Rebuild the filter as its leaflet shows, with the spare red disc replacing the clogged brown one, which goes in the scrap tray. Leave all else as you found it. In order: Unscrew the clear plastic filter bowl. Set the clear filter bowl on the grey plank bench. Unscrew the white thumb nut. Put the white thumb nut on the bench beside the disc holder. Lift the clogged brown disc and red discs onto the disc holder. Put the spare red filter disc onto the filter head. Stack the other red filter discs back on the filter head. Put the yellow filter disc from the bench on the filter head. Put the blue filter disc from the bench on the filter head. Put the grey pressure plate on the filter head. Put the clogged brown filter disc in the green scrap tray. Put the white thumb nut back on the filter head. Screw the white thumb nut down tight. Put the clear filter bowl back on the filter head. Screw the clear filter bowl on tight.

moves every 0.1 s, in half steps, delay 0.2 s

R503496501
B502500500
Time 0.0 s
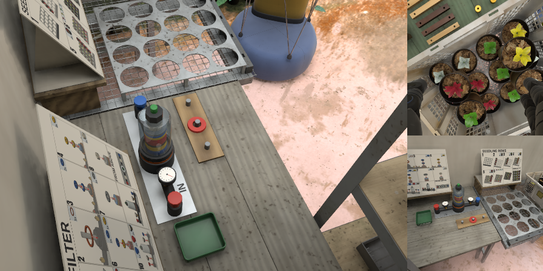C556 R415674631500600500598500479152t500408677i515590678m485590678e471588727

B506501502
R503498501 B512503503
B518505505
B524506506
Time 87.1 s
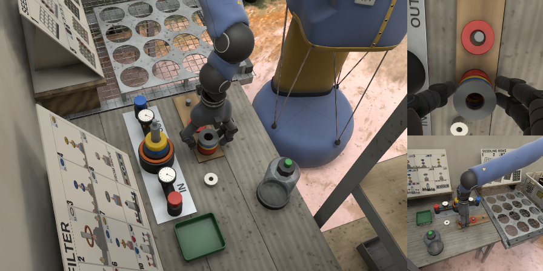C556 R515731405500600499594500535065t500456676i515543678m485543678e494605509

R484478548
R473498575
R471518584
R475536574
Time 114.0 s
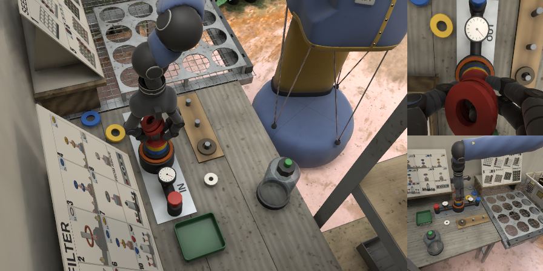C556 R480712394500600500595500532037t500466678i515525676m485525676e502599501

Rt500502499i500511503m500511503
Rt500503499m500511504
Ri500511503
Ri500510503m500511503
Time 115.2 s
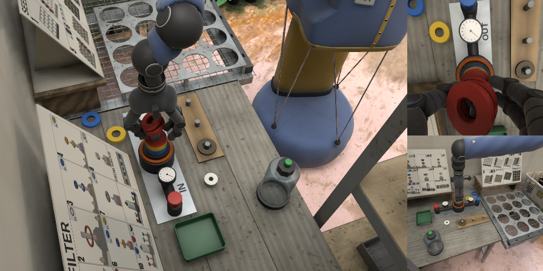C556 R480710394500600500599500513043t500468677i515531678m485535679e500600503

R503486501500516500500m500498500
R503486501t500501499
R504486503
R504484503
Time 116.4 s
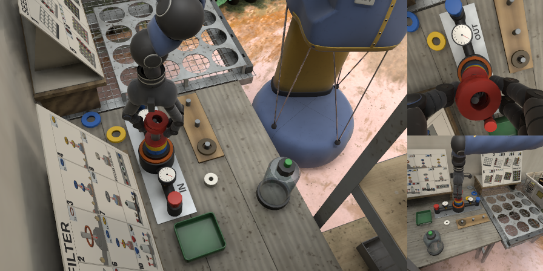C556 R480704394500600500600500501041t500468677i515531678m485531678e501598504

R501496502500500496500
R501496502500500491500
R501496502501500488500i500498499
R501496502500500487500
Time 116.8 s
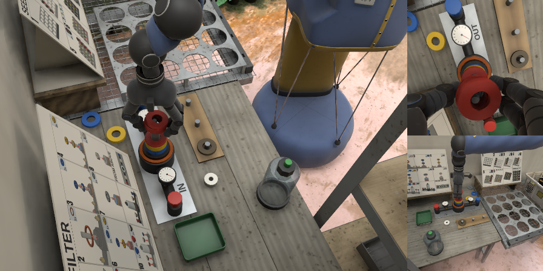C556 R480704394503600500600497500040t500468677i515531678m485531678e501599503

R501496502501500484500m500499499
R502498504501500484500i500498499
R502498504500500487500t500502500
R501496502501500488500m500499500
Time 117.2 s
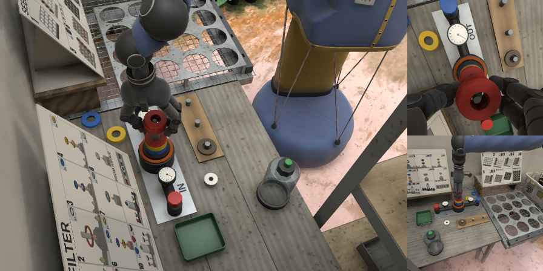C556 R480705394514599501599486501040t500468677i515531678m485531678e499602502

R501498502i500498500
R503502501
R504504503
R502504504m500498500
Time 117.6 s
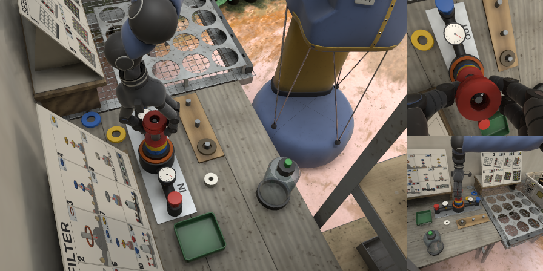C556 R480705394519598501598481501040t500468677i515531678m485531678e499603501

R502504504
R502504504i500498500
R501504502t500501499
R501504502
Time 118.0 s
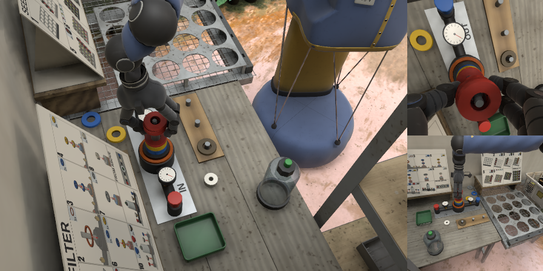C556 R480707395519598501598481500039t500468677i515530678m485530678e498604501

R504504503
R504506503
R502506504
R501504502
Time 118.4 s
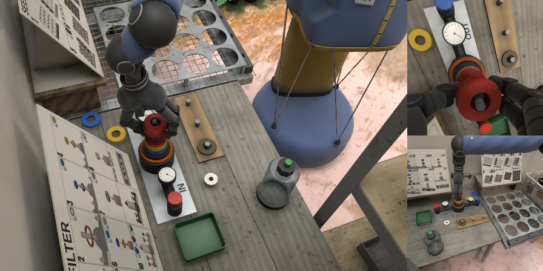C556 R480709394519598501598481500039t500468676i515530678m485530678e497605501

R503500501
R504498503
Rt500500501
hold
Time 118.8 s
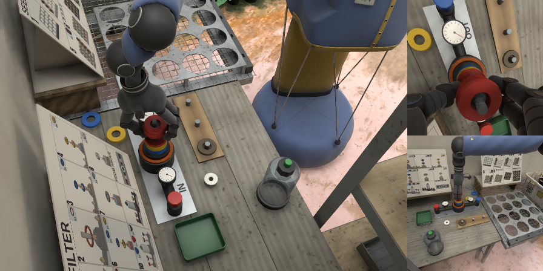C556 R480710394519598501598481501039t500468676i515530678m485530678e497606501

Rm500499500
Rm500500499
Rt500493500i500508500m500509500
R501498502t500483499i500518499m500519500
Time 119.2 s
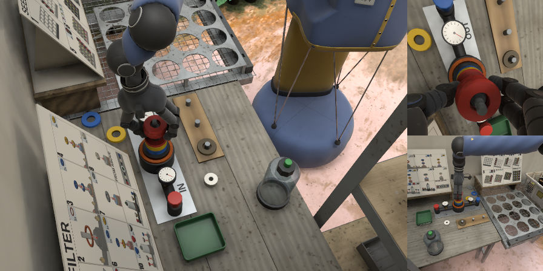C556 R480710394519598501598481500040t500467677i515530678m485530678e497606501

R503502501498500505500t500484499i500517499m500516500
R504506503499500516500t500491499i500509500m500508500
R505506504499500525500t500499500i500502500m500501500
R505504502499500528500
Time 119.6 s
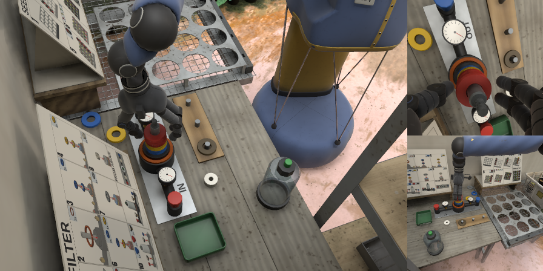C556 R480711394515599501599485501072t500451676i515546678m485546678e497605502

R505502502498500521500
R503498501t500501500
R499488503
R501474502
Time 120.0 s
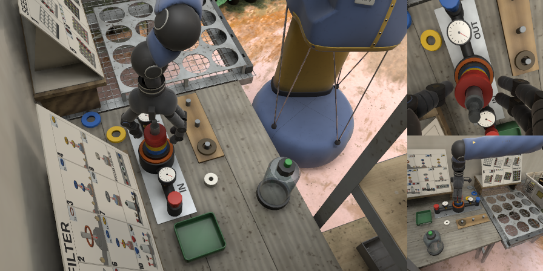C556 R480712394500600500600500501071t500453677i515546678m485546678e499602503

R504450503
R504420503
R504408503
R501418502501502502500
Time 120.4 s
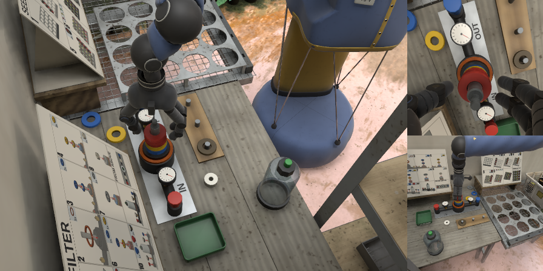C556 R480703395500600500600500501071t500453676i515546678m485546678e502598504

R492444506501512502500
R479468515502526499500
R465484525502534499500e501498502
R461492529500538500500e501496506
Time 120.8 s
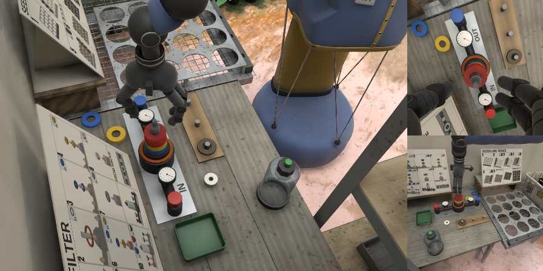C556 R478690396500600500600500491071t500453676i515546678m485546678e506593505

R462492531500538500500e496500509
R460498532501538502500e495504507
R457502531501538502500e494506505
R457504531501538502500
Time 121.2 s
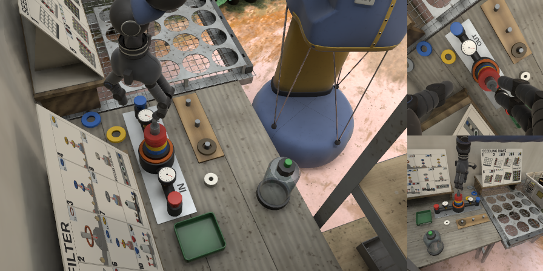C556 R469690402500600500593500464071t500453676i515546678m485546678e505591508

R459506530500536500500e481518507
R459512530500536500500e487512505
R461516529501538502500e488512504
R465520527501538502500e479522504
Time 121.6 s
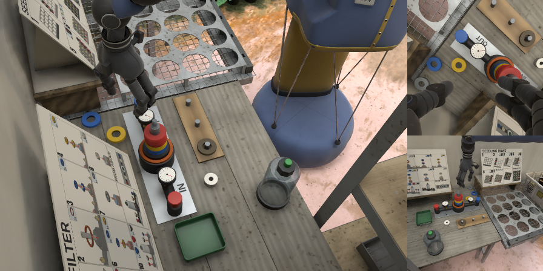C556 R459692408501600500580500440071t500453676i515546678m485546678e503593512

R468526525500538500500e475528504
R470534524500538500500e481522503
R476538519501538502500e482522500
R485540514501536502500e473534500
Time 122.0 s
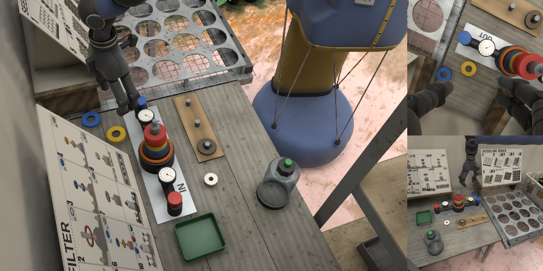C556 R452699413501600500560500420071t500453676i515546678m485546678e499596514

R491546509498534501500e467542501
R495550507498532501500e465546502
R498558505500522500500
R502572504500510500500
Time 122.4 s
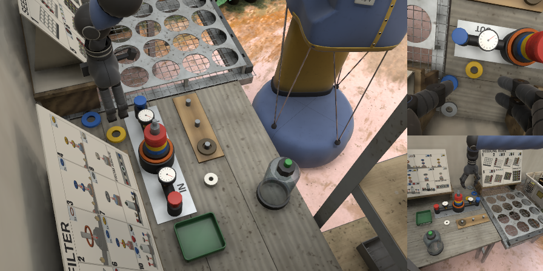C556 R449709414500600500538500407071t500453676i515546678m485546678e493603516

R504570503
R504552503
R504528503
hold
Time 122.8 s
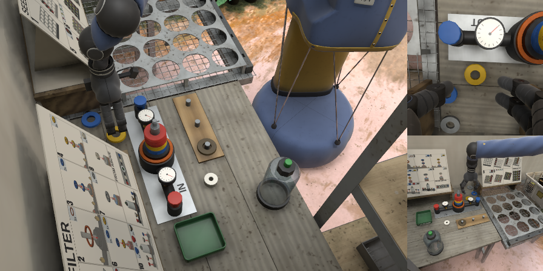C556 R449723415500600501533500406071t500453676i515546678m485546678e488611516

hold
hold
hold
R500508500t500502500i500499500m500499500
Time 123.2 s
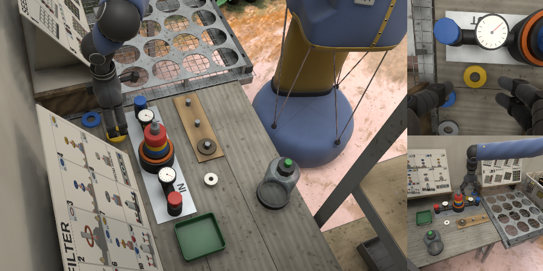C556 R449725415500600500533500406071t500453676i515546678m485546678e487612517

R500522500t500506500i500496500m500496500
R500540500t500502500i500499500m500499500
R501548502t500506500i500495500m500495500
R501550502t500499500i500499500m500499500
R502544504t500498500m500501500
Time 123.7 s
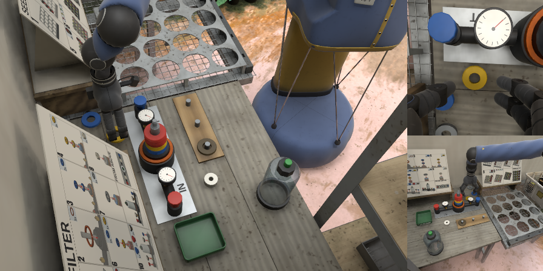C556 R448731414500600500533500406065t500456677i515544678m485544678e485616515

R502530504m500502500
R504516503m500501500
hold
hold
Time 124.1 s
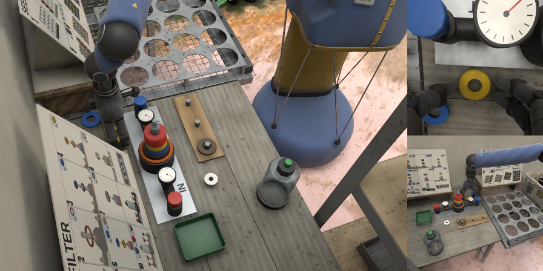C556 R448740414500600500533500406065t500455677i515543678m485543678e483620515

hold
R501496502500502500500t500508500i500492500m500492500
R498494501500504500500t500512500i500488500m500488500
Rt500512500i500488500m500488500
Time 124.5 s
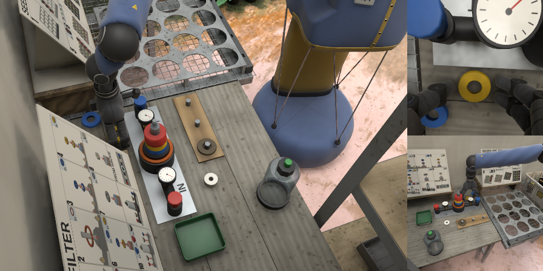C556 R448741414500600500533500406062t500457677i515542678m485542678e483620515

Rt500512500i500488500m500488500
R504496503t500501500i500499500m500499500
Rt500504498i500498499m500498499
Rt500504498i500498499
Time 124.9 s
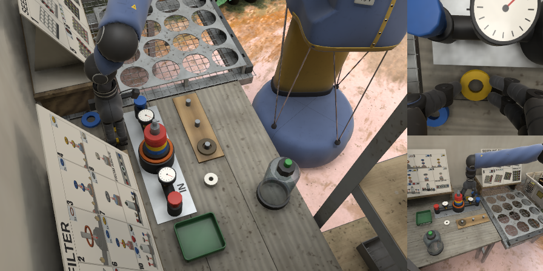C556 R448740414500600500532500405042t500467677i515532679m485531679e483620515

Rt500506499i500495499m500495499
hold
R501496502
R502496504
R502496504t500505499i500496499m500496499
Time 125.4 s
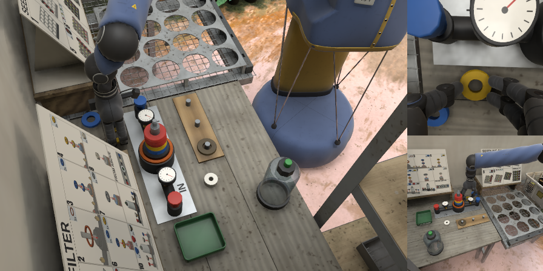C556 R448740414500600500532500405037t500470676i515530678m485529678e483620515

Rt500505499i500496499m500496499
R501496502t500504499i500496499m500496499
R503494501t500505499i500495499m500495499
R504492503
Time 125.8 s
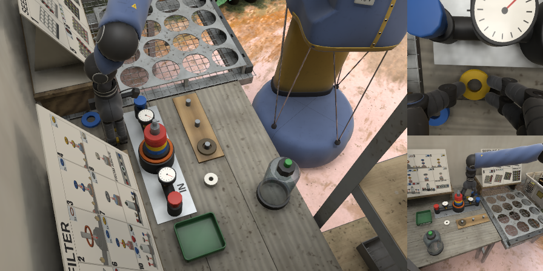C556 R448740414500600500532500405032t500473676i515528677m485528677e483620515

Rt500506498i500495499m500494499
R502492504t500508498i500494499
R501490502t500508497m500494498
R501486502t500509497i500493498m500493498
R503480501
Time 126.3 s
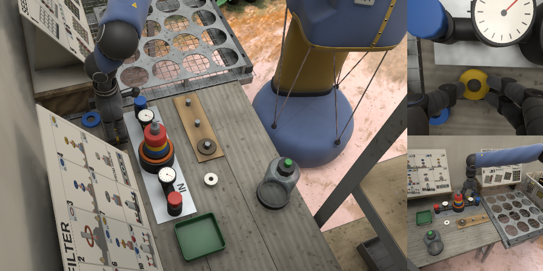C556 R448739414500600500532500405032t500473676i515527678m485527678e483619515

R504476503
R504474503
R501476502
R501482502
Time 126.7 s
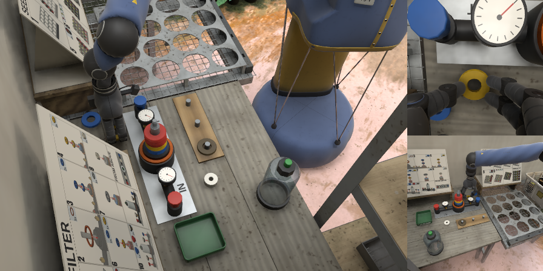C556 R448735414500600500532500405032t500473676i515527678m485527678e484617516

hold
hold
hold
R501488502
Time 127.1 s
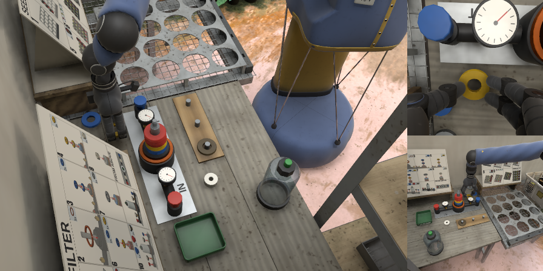C556 R448733414500600500532500405032t500473676i515527678m485527678e484617516

R501478502
R503462501
R504448503e516476492
R504430503
R503418501
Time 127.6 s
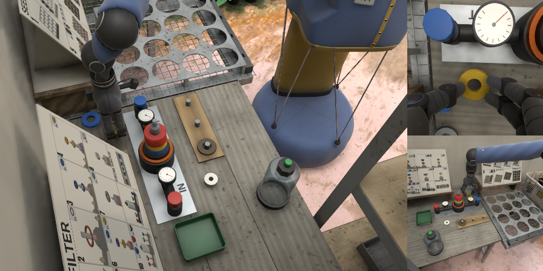C556 R448728414500600500532500405032t500473676i515527678m485527678e487613516

R505412497
R511412495
R520414490e540456477
R530418484e554444470
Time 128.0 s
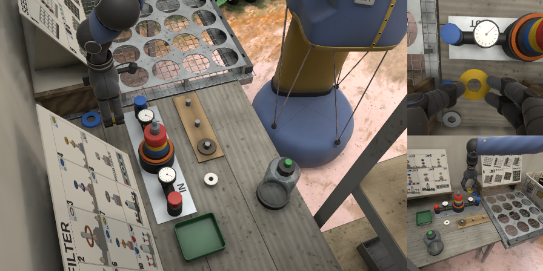C556 R449711414500600500532500405032t500473676i515527678m485527678e492604516

R544426475e554450465
R553436468
R560452464
R565464460500502500500
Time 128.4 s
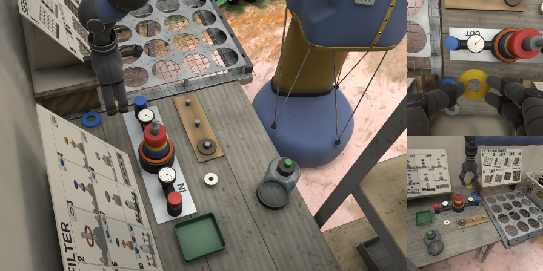C556 R456695409500600500532500405032t500473676i515527678m485527678e503592511

R570476457
R571486459
R562492464
R550494470
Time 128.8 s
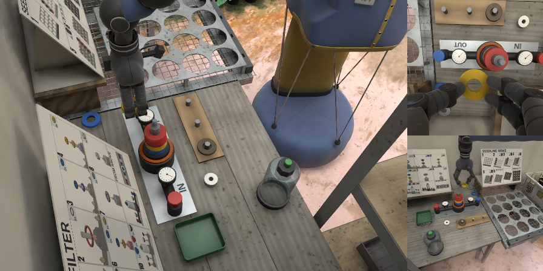C556 R470689400500600501531501405032t500473676i515527678m485527678e509589506

R535496480
R522496491
R512496496
hold
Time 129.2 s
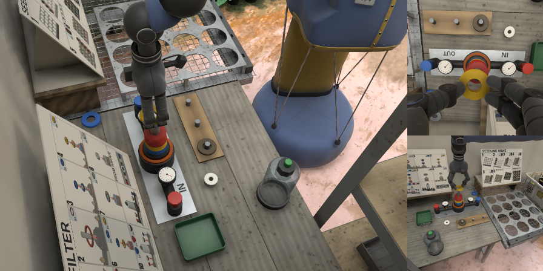C556 R479689394500600501531501405032t500473676i515527678m485527678e511589502

hold
hold
R502502504
R503510505
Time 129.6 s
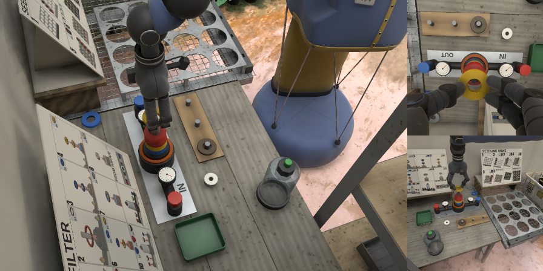C556 R480689394500600500531500405032t500473676i515527678m485527678e511589502

R503518505
R502522504
R504524503
R504524503
